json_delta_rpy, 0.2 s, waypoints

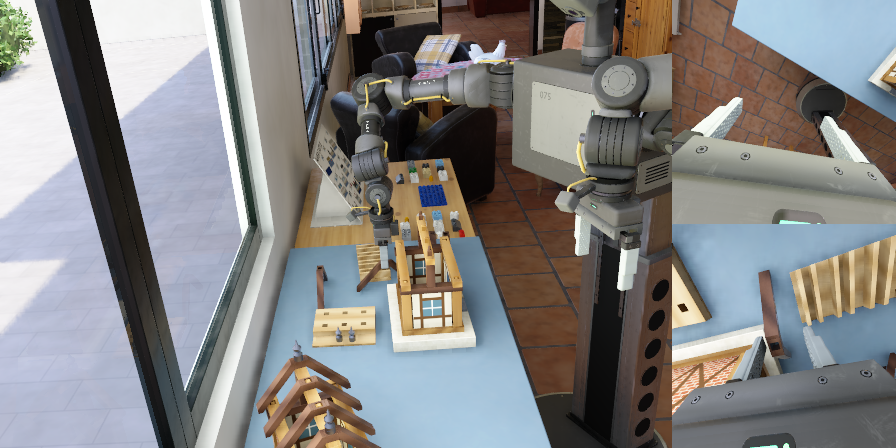R 406 -383 91, 0 0 -100, -49 -87 0, 53. L 441 400 433, 0 0 -100, -26 -97 0, 110. Base. Camera 1201 1052 978, -38 -82 -42, -89 45 -10

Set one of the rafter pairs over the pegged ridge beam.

{"right": {"rotation": {"roll": 0.0, "pitch": -0.2, "yaw": -0.1}, "grip": 0.12}, "left": {"position": {"x": -0.3, "y": 0.4, "z": 0.2}, "rotation": {"roll": 0.0, "pitch": 0.2, "yaw": 0.4}}, "base": {"forward": 0.4, "left": 0.0, "turn_left": 0.0}}
